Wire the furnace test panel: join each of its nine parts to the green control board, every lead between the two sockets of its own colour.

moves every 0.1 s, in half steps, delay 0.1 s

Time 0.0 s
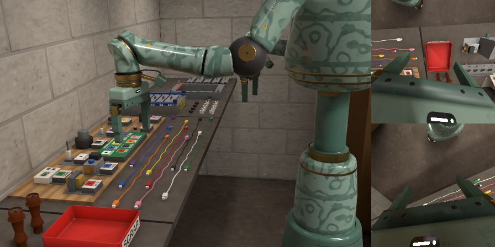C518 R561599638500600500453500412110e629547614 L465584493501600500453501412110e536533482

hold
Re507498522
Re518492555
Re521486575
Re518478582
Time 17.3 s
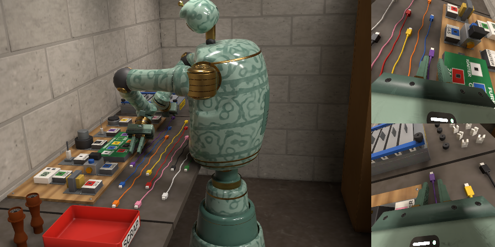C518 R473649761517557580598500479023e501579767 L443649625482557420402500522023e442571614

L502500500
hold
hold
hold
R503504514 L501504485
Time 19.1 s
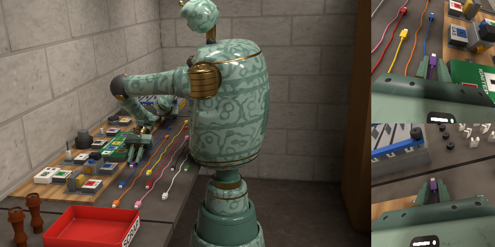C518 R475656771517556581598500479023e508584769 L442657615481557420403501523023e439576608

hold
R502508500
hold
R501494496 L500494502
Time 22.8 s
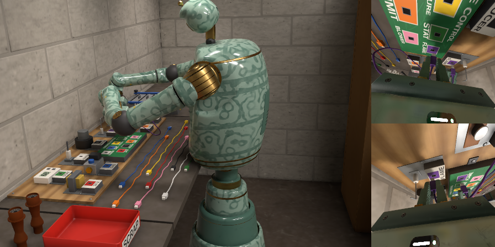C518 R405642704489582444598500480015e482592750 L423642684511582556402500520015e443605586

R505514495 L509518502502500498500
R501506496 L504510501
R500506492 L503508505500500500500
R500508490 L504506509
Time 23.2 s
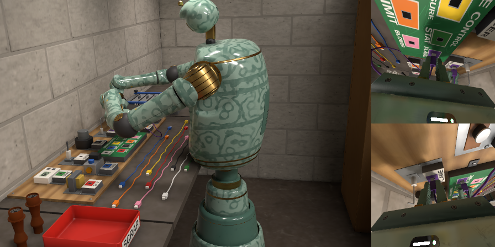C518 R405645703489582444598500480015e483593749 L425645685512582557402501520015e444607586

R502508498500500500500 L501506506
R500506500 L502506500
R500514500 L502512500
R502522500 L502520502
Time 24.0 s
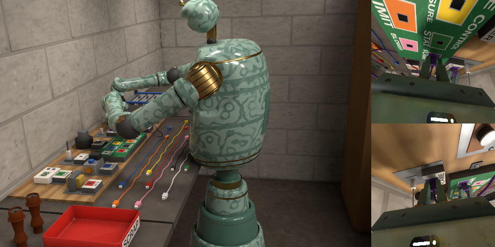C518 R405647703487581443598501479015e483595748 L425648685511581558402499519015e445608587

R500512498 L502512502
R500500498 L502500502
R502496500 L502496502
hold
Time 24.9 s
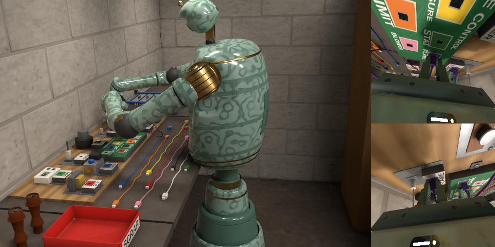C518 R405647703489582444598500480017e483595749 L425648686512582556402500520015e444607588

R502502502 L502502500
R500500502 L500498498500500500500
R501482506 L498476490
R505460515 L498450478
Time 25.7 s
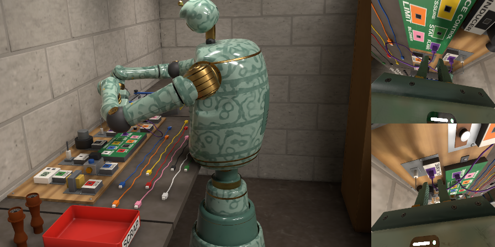C518 R409630710490587452598500480023e485585755 L424628674510587549402500520023e438595579

R554464516546500487500 L513474414453502509500
R567482509548500486500 L519492400449500510500
R579492507548500486500 L523498383449500510500
R591496506550502486500 L525500369449500510500
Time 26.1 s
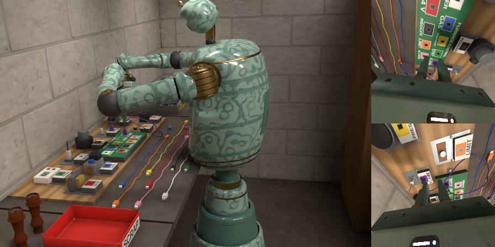C518 R420625712496598481598500479023e486576758 L427625656503598519402499520023e434583575

R595498505550502486500 L527500360447500511500
R596500503550500486500 L527500358447502511500
R596500503550500484500 L527500358447502509500
R595500503550500486500 L527500360447500509500
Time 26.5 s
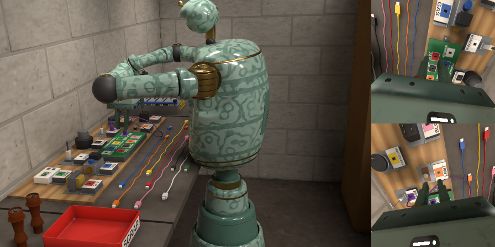C518 R441625714504598519597500478023e487567759 L433625625494598482402499522023e434568565

R593500506550502486500 L526498364447500511500e510446478
R589500505550502486500 L525498369447500511500
R576510505552502485500 L518504384447498511500
R562520504550502486500 L512508406449498510500
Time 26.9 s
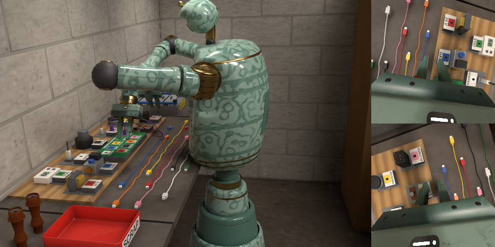C518 R462626715514581558597500476023e476554747 L439625594486581443403499523023e436554559

R546532505546502487500 L512520428453500509500
R531542504539502490500 L514534450461500508500
R521550502525500493500 L512552469473500506500e486540550
R512556500513500495500 L506564480484500503500e489564529
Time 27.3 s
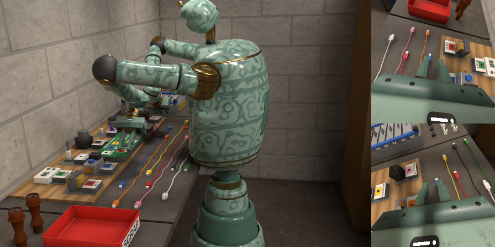C518 R469635716519560578597500476023e464557730 L441633582482560422403500523023e434556570

R506562499506500499500 L502572489492500502500e492572512
R502560500502500500500 L501572496
R502544502 L502556500
R500524500e504530507 L500532502
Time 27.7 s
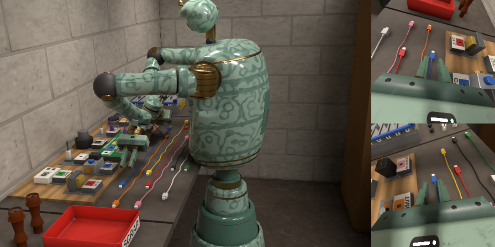C518 R470647716520557580597500475023e462568727 L441648581482557420403500523023e433569572

R502510500e504516507 L502514502
hold
hold
hold
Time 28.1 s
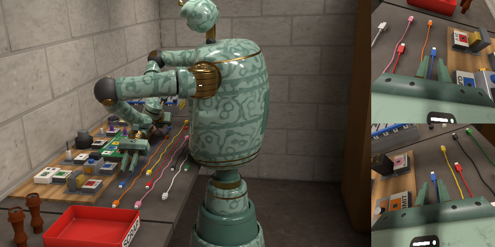C518 R470649716520557579597500475023e463570728 L442650581482557420403500523023e433571572

hold
R505506513500496500500 L497504484
R509512527500494500500 L492512471
R513518534500494500500 L493518463
R513522536500494500500 L492522461
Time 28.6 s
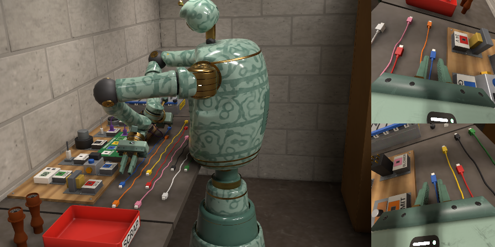C518 R471651720518557580598500478023e465572732 L440651577482558420403500523023e434573567

R510524531 L494522469
R506522521 L496520478
R502516510 L498516490e505520485
R500512502 L499512496
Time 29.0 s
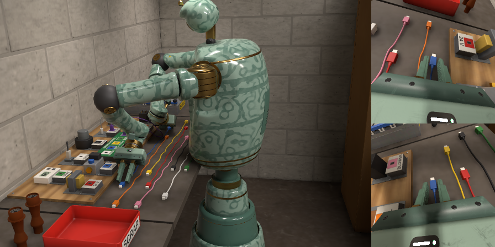C518 R473656726516557580598500480023e467576736 L439656571482557420403500523023e435577561

L502506500
hold
hold
hold
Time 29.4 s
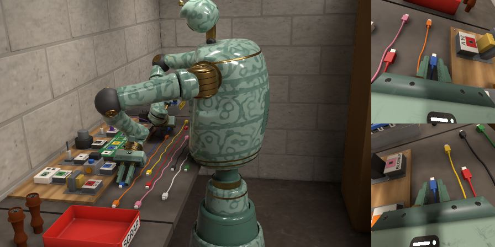C518 R473656726516557581598500480023e467576735 L439657571481557420403500523023e435578561

hold
R500504500498500500477 L500504500500500500477
hold
L494504501502500502500
hold
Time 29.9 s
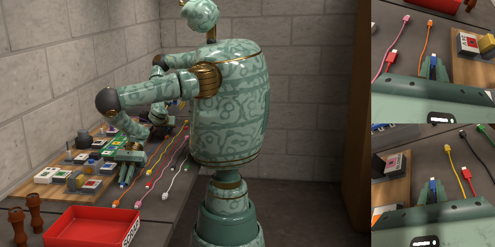C518 R473656726516557581598500481015e467576735 L440657570482557420403501523015e435578562

R499492496 L496494503
R498468490 L497480505
R496434482494500501500e502446508 L502458510506500499500
R494404473486500503500 L505438513512500498500
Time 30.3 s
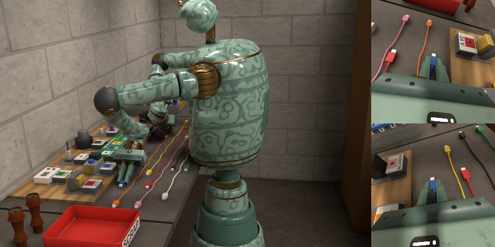C518 R472652725516558580598500480015e467570736 L439654571482558421403500523015e435574561

R481398465475500505500 L497430517524498495500
R461412459463500507500 L478434523539498490500e529460412
R452430446455502509500 L464440526547500489500e542482396
R456448435451502510500 L464448526547500491500e546498405
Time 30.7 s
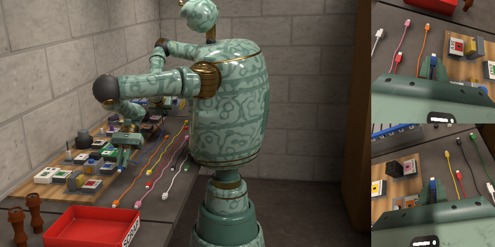C518 R466632716512575565598500481015e474555745 L436640576486576436402500522015e441565544

R456464423449500510500 L471452526549500490500
R449484417449500512500e510536518 L479458527549500490500
R436494407449500512500e497552507 L489466525549500490500
R425500403449500512500 L497472525549500488500
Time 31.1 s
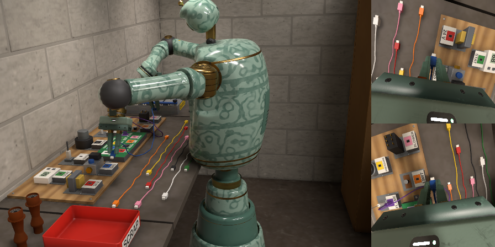C518 R456625699507594532598500480015e476560749 L431630582493595468402500521015e451566528

R423502399449500512500 L497478525549500488500
R423502399449500512500 L493484524549500490500
R421502400449500512500 L485490526551500490500
R419502400447500513500 L477496527551500490500
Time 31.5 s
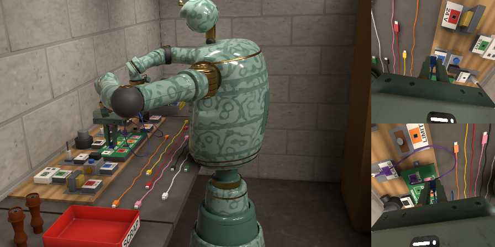C518 R442625680500600500598500480015e473569745 L430626587500600500402500521015e458569520

R423502403447500513500 L472502524549500490500
R431502410450500514500 L474504522549500490500
R442500426454502513500 L479508518545500491500
R456500444461502510500 L487514515537500493500
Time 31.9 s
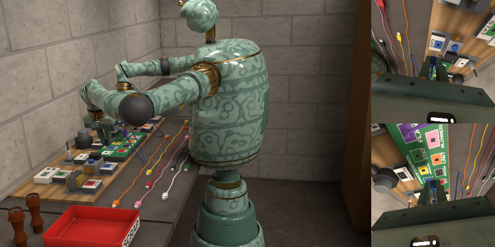C518 R424625657492591459598500481015e470586738 L423625593509591541402500520015e466574515

R467512456473502507500 L490528512525500495500
R469528459485500505500 L491546508514500497500
R475546468492500502500 L495556505
R488564482 L498556502502500500500
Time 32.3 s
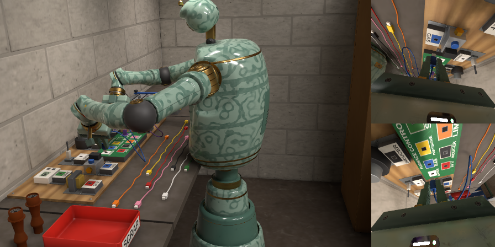C518 R417628648489583445598500480015e470593734 L421632595511582556402500520015e466578515

R499564494 L500544502
R502544500 L502526502
R502522500 L502514500
R502508500
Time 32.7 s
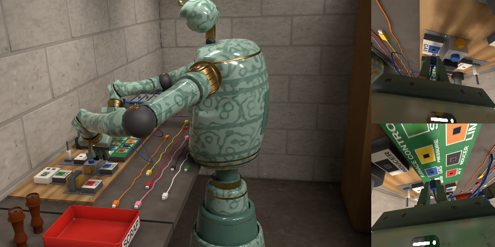C518 R415640646489582443598500480015e472600730 L420642595512582556402500520015e466581516

hold
hold
hold
hold
R502510500502500500500 L503508504
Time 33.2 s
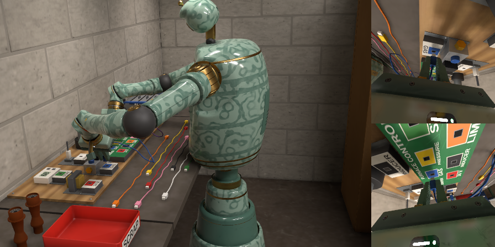C518 R415641645489582443598500480015e472600730 L420642595512582556402500520015e466582516

R504520501 L504516507
R502516500 L503516505
R500506500 L500508502
R501506494 L501506506
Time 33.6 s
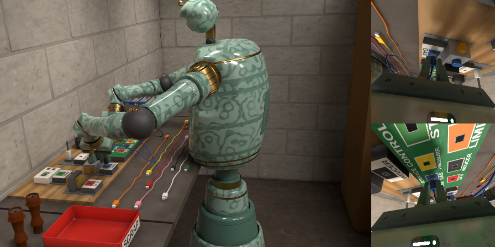C518 R415644646489582444598500480015e472602729 L421645596512582556402500520015e465583517

R500508490 L504506509
L501506506
R500506500 L500506502
R500514500 L502512502
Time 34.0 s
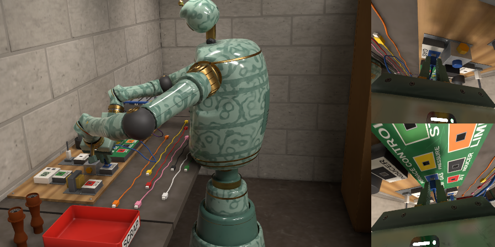C518 R415645645489582444598500480015e472602728 L421646597511582556402500520015e465583517

R500522500 L503520504
R500530498 L501528504
R500536498 L501534504
R500532498 L501528504
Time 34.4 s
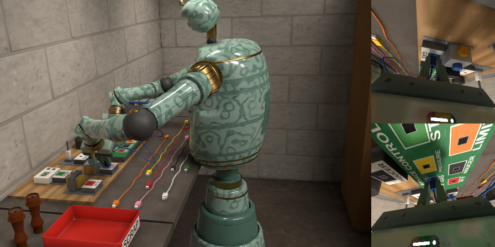C518 R415646645488581443598501480015e473604728 L421648597511581557402499520015e465584517

R500526500 L501526504
R500514498 L501512504
R500500498 L503500504
R500498498 L503496504
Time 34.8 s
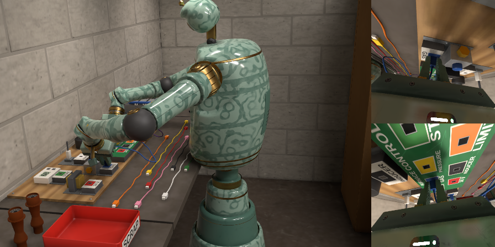C518 R415646645489582444598500480015e472603728 L421648597511582557402500520015e465584517

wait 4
R500496500
R500494500
hold
hold
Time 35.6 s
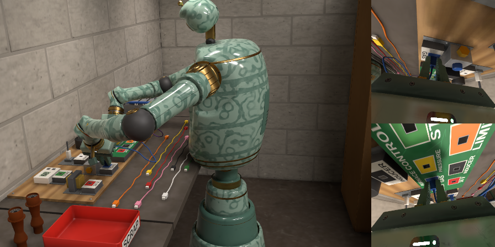C518 R415646645489583445598500480015e472603728 L421648597511582556402500520015e465584517

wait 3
R500498500498500502510 L503498504500500500510
R500500500498500502508 L501500504500500500508
R502502500
R502500502 L500498498
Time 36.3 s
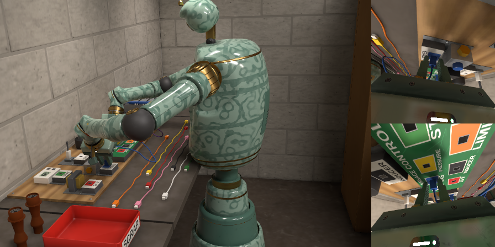C518 R415646644488582444598500480023e472603728 L421648597511582556402500520023e464584518

R502478510 L500480492
R506452519 L499456484
R514430530506500499500 L498432472494500501500
R520418539515500495500 L500420461484500503500
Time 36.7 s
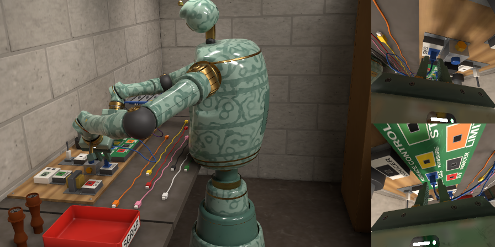C518 R416639648488582445598500480023e472601731 L421641595511583555402500520023e466582516

R528430539529500492500 L505430456471500506500
R538450535543500489500 L511446455458500506500
R548472535548500486500 L516464450453500507500e496466499
R556486536548500486500 L522478447451500510500
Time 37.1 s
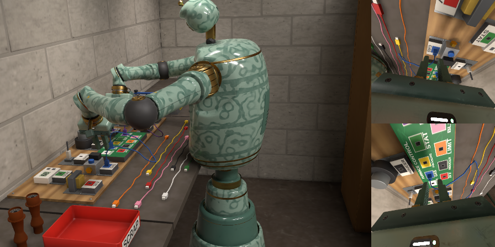C518 R424626657494595471598500479023e467581734 L423627583506595529402500520023e467572513

R567494538549500488500 L527488443449500510500
R574496542551500488500 L529494439449500510500
R578498541551500488500 L521498441451500510500
R578498542551500488500 L509500441451500510500
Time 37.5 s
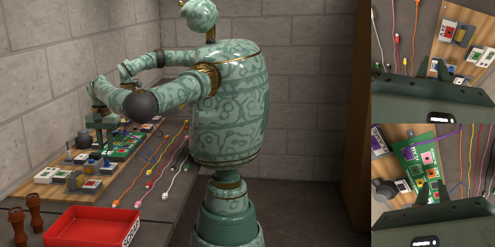C518 R438625665500600503598500479023e465570732 L428625572499600497402500520023e467570513

R576498544550500486500 L497500445449500510500
R576498544550500486500 L489498447449500510500
R573500540551502488500 L488502449449500510500
R569502537551502488500 L493510453449498510500
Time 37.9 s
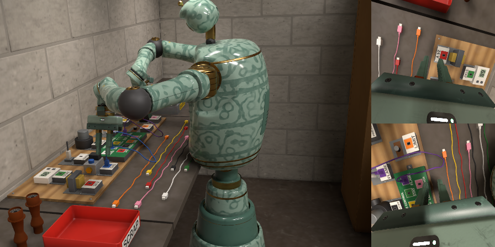C518 R456625675509590543598500479023e461552720 L426625559491590457402500521023e462568517

R560512533551500488500e484478420 L500520457449500510500
R549524529551500488500 L509530465451500510500e456486544
R535534522545502489500 L519538474457500509500e453482550
R523540514537502491500 L528542478463500507500
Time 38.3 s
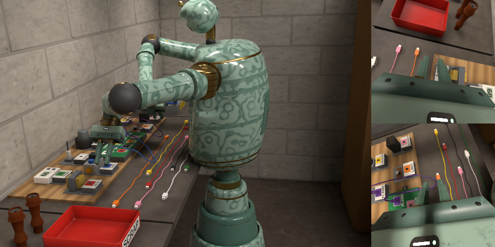C518 R466630682516568572598500478023e458551702 L428631551485568428402500520023e453565526

R516548507525500493500 L538548484475500505500
R509554504514500497500 L542552487486500503500
R505560503506500499500 L545556489494500501500
R504558501 L541554492
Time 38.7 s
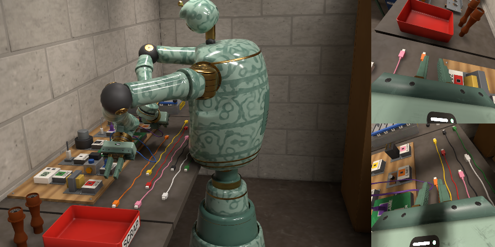C518 R468640683518557580597500478023e457558693 L435641548483557420402500521023e448568532

R502542500 L532540496
R500526500 L522524498
L512510500
R502502500
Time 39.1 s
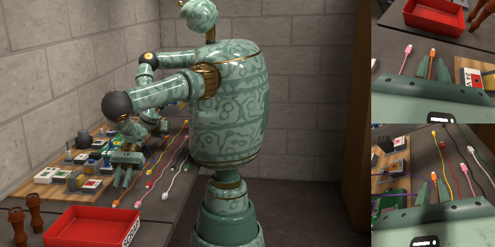C518 R468649683519557580597500478023e456567692 L442649547483557420402500521023e447574533

hold
hold
hold
R505506515500496502500e499510515 L497506486e516512480
R512512528 L494514471
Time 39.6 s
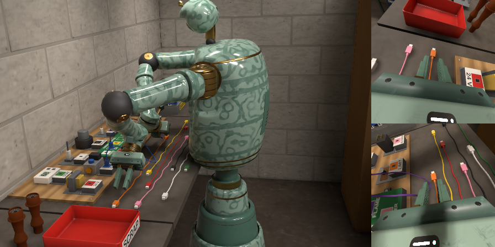C518 R469649683518557580598500478023e456568693 L441649547483557420402500521023e449575531

R515520534500496500500 L494520462
R513524536500496500500 L493524463
R510524531 L494524469
R506520521 L496522478
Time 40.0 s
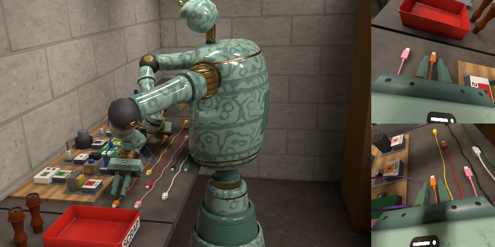C518 R471654690515557581598501481023e456572698 L440654539484557420402501520023e455580525

R502516512 L498516490
R501512504 L502512498
hold
hold
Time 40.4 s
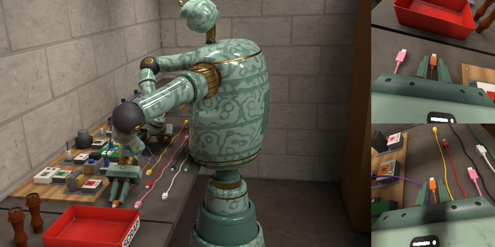C518 R472656692515557581598501481023e456573699 L439657537483557420402500521022e456581524

hold
hold
hold
R500506502498500498477 L500504502502500500477
hold
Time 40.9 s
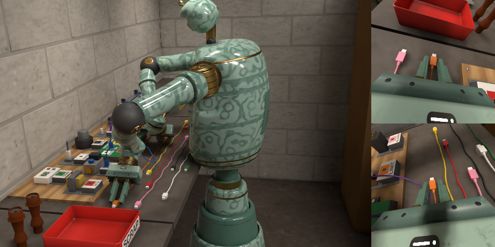C518 R472656692515557581598502481023e456573699 L439657537483557419402500521023e456581524

L496504501502500502500
R504508499497500496500
R504500497 L499492504
R503486495 L500468508
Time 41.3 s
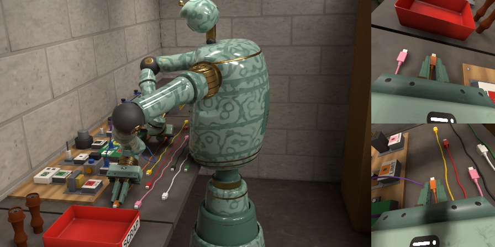C518 R471656692514557581598502482015e456573699 L440657537484557419402501520015e456581524

R502466491496500499500 L487436519
R500446488494500501500e500456510 L462412532504500499500
R497438486486500503500 L444404546514500497500
R494436489473502506500 L446410556527498494500
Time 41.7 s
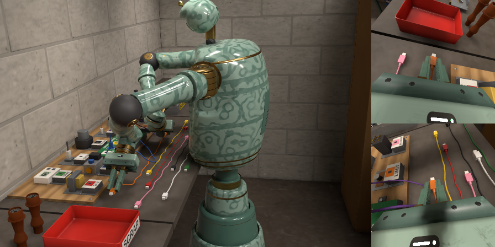C518 R471649691514559579598501482015e456567700 L435645541483559421402500521015e455573524

R491436494461502508500 L459420569539500492500
R488440500453500509500 L478436584545500491500
R478450511451500508500e548486635 L499460598547500491500
R461456520451500508500 L510480612549500490500
